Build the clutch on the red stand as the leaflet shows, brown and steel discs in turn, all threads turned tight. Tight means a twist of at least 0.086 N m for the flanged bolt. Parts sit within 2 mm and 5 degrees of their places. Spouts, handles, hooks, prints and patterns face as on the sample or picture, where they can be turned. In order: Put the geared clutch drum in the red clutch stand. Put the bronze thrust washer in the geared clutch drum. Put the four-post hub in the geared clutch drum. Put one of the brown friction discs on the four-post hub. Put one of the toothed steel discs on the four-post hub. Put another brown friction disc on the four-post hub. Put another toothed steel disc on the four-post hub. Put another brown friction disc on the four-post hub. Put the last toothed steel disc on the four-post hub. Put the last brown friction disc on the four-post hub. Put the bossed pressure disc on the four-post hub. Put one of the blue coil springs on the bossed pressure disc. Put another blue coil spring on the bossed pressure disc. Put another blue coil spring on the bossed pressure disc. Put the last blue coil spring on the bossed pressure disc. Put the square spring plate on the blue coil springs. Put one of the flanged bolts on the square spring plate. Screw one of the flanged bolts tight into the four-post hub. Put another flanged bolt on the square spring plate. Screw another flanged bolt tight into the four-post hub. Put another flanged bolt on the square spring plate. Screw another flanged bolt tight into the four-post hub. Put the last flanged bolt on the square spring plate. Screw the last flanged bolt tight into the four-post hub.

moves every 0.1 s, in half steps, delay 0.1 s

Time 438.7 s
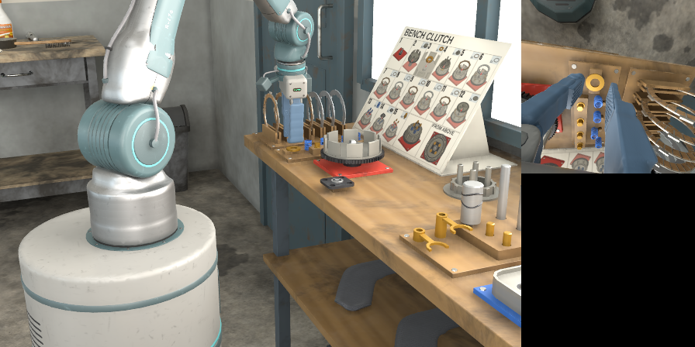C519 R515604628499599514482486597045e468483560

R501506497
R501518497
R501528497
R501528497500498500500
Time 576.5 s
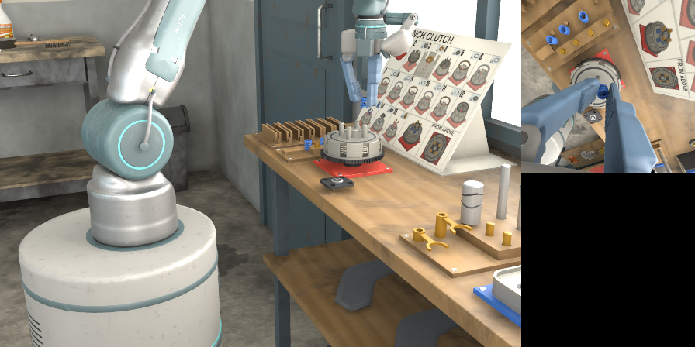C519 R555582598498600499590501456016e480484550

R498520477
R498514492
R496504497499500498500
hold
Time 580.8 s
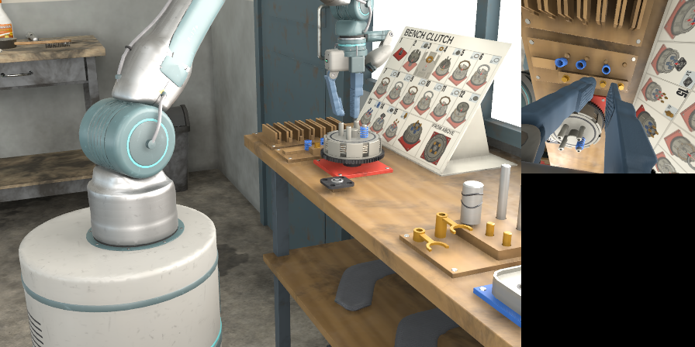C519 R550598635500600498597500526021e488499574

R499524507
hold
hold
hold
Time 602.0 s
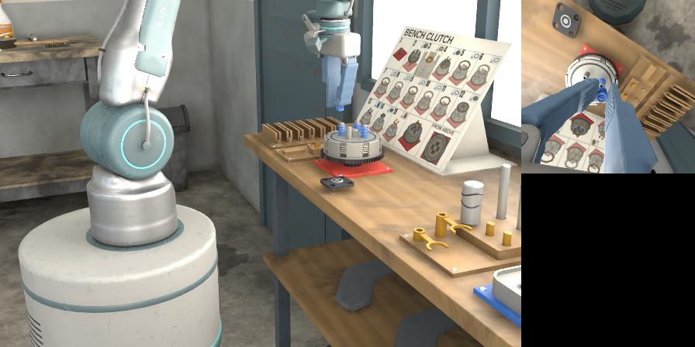C519 R539581598500600503441498581016e468478545

R515520462497478499500
R507520481499490498500
R499512494
R498504496
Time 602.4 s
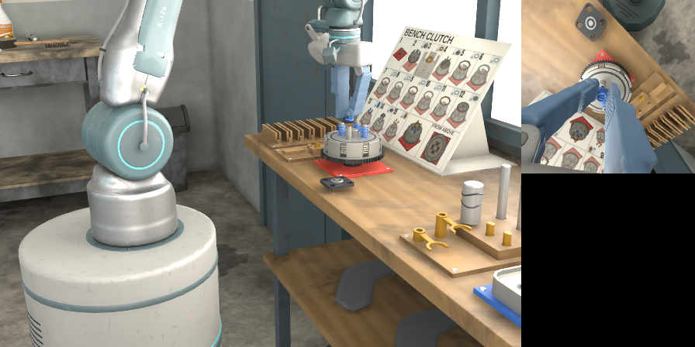C519 R541585592501600502433499574016e470478544

hold
hold
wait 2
R498498501
R496498502
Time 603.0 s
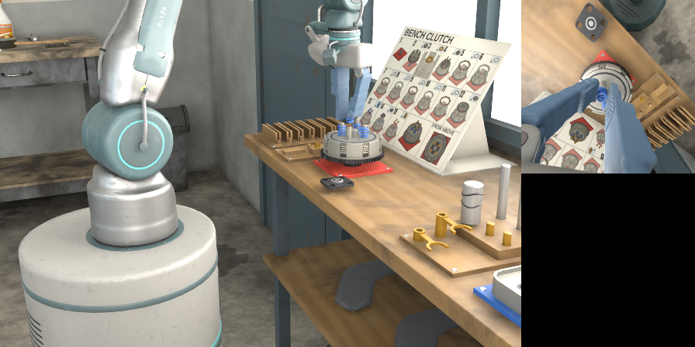C519 R541585592501600502433499574016e470478544

hold
hold
hold
R499504498504500503500
R501508497507500505500
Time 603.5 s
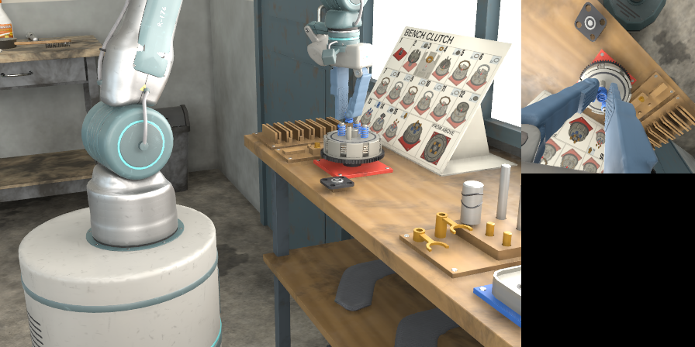C519 R541585593500600503433498574016e470479544

R500514496507500505500
R499516498
R497522499
R497526499
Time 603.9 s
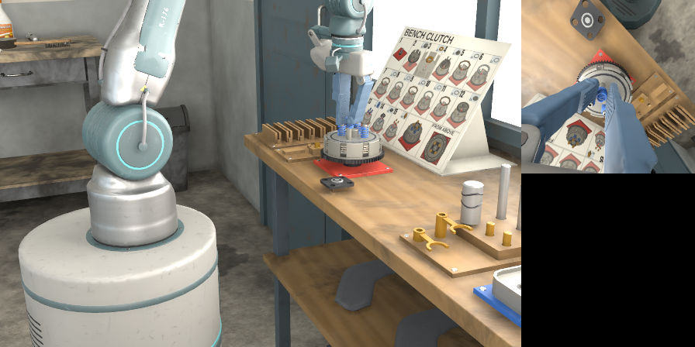C519 R541589592498600506433494574016e472479545

R497524499
R497518499
hold
hold
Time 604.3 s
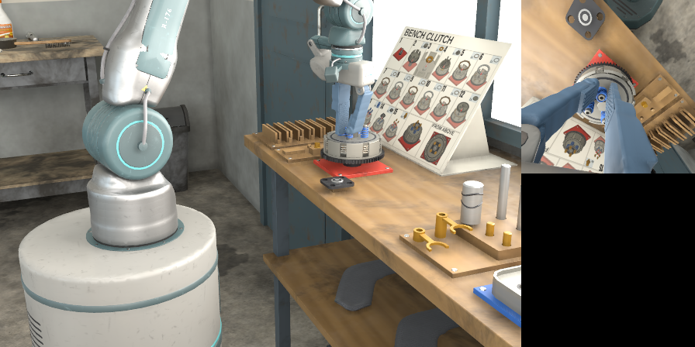C519 R541594592498600506433494574016e473480546

hold
hold
R499498498500500500510
R499498498500500500505
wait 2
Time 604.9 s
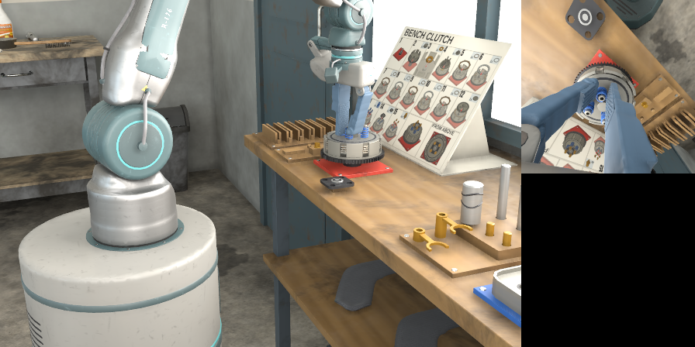C519 R541594592498600506433494574026e473480546

hold
hold
R497496499
R498484501
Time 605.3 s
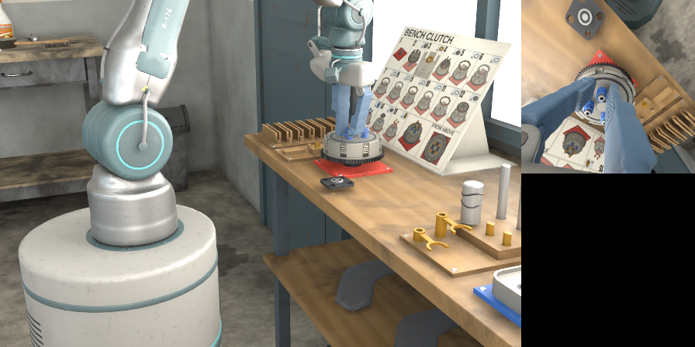C519 R541594592498600506433494574022e473480546

R498470501
R496464497500498500500
R492466488500494500500
R486474471500482500500
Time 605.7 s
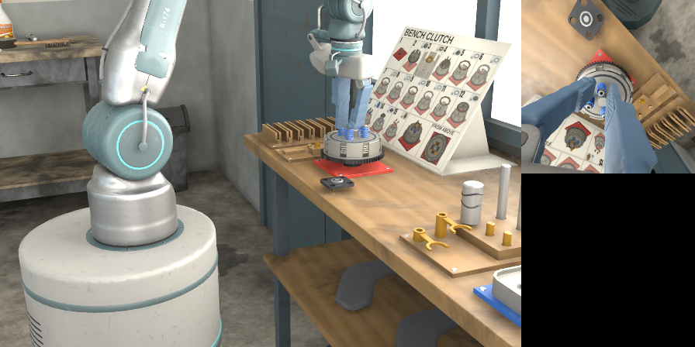C519 R541588592498600506432494573022e471479544

R476486449501468502500
R467500427501444502500
R460512413501424502500
R459528409498412501500
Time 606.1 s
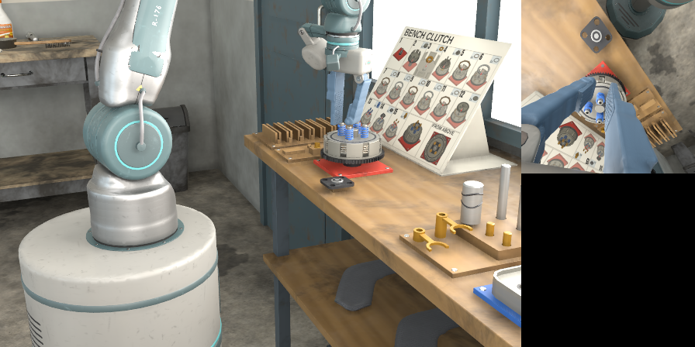C519 R536587581495600506414493550022e464476537

R461542414498408501500
R465560428498412501500
R472568442498422501500
R482562462498444501500
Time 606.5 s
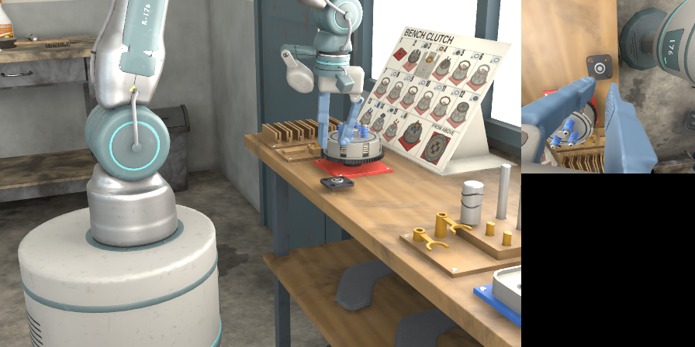C519 R528597565493600502401493490022e464475534

R490546478498466501500
R494524492498484501500
hold
hold
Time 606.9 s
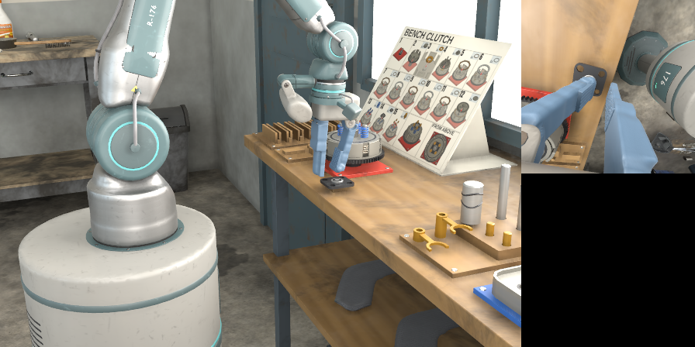C519 R527606561492600500406492468022e467476535

hold
R499498498500500500540
R499498498500500500540
R497498499500500500540
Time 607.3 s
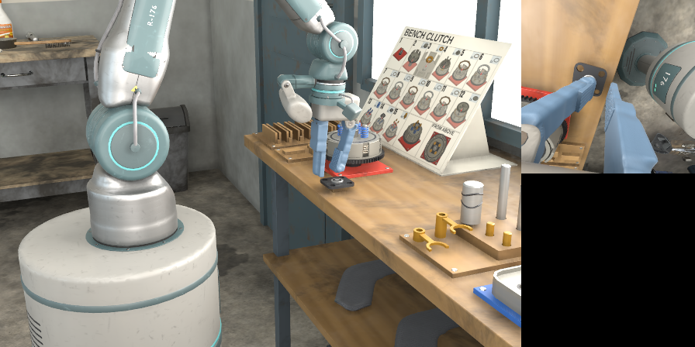C519 R527605561492600499406492468029e467476535

R498498501500500500528
hold
hold
R497500499
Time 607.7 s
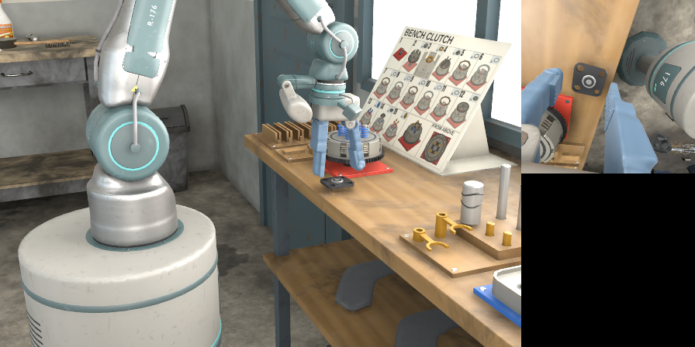C519 R527605561492600499406492468068e467476536

R499512498499502498500
R500524500
R500530500
R500526500
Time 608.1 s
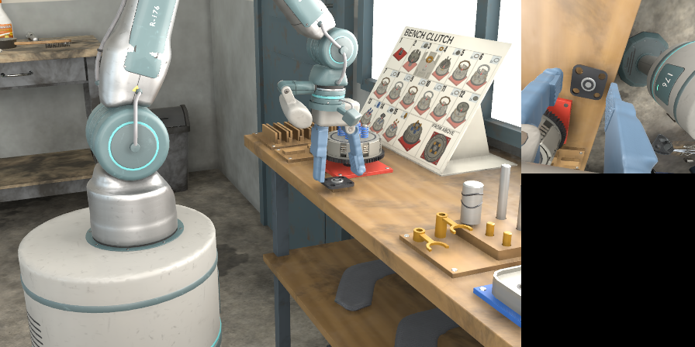C519 R527610561492600499405492469068e470477537

R502518499
R504510503
hold
R500498500
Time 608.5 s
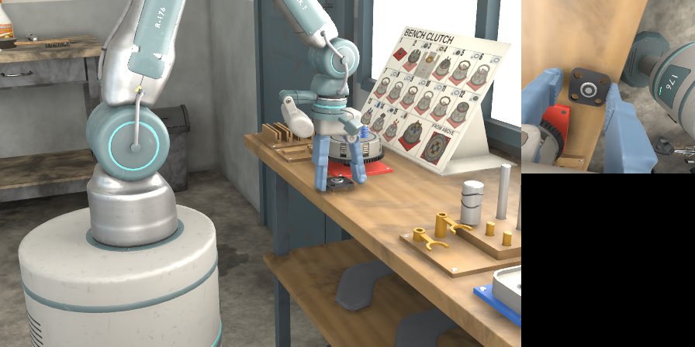C519 R528613561492600499405492469068e473478538

hold
hold
R498498501500500500460
R498498501500500500460
R498498501500500500460
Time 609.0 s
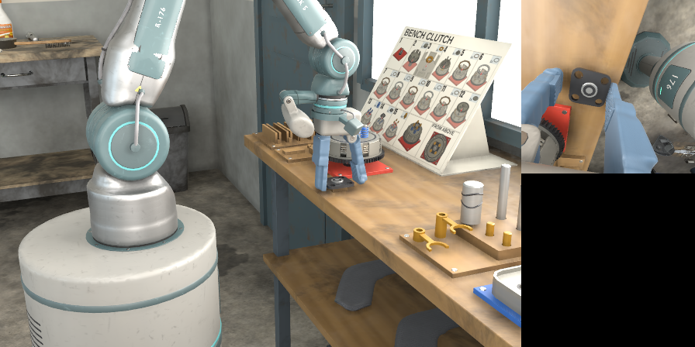C519 R528613561492600499405492469066e473478538

R499498498500500500460
R499498498500500500490
R497498499500500500490
R497498499500500500490
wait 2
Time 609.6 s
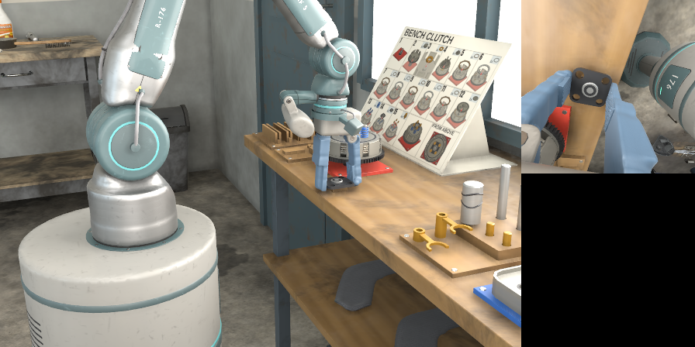C519 R528613561492600499405492469055e473478538

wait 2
R500472504
R503444510
R507414523502502499500
R513400540
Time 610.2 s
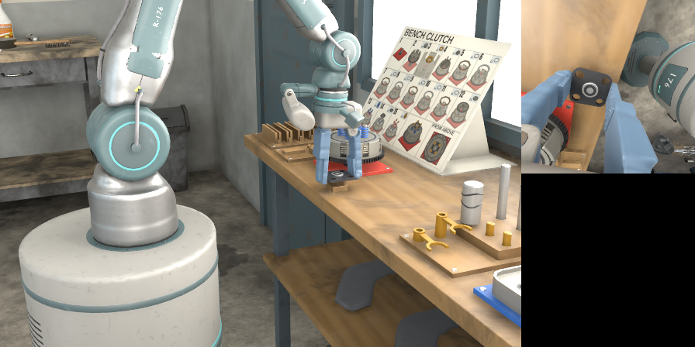C519 R528606563492600499405492469055e467476536

R519400564
R526412583
R531436598501502502500
R533458606
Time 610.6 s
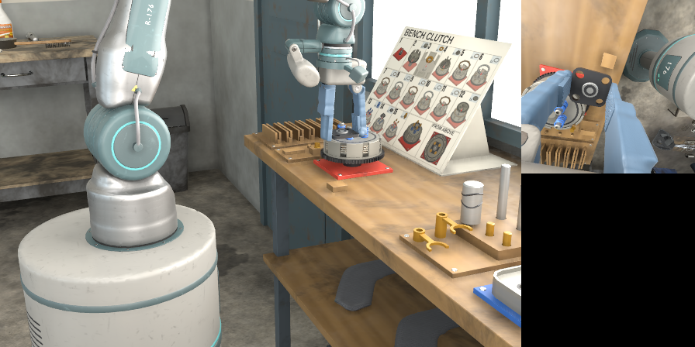C519 R533586576492600499405493470055e466476539

R530484594
R524500573
R514512542
R505516520
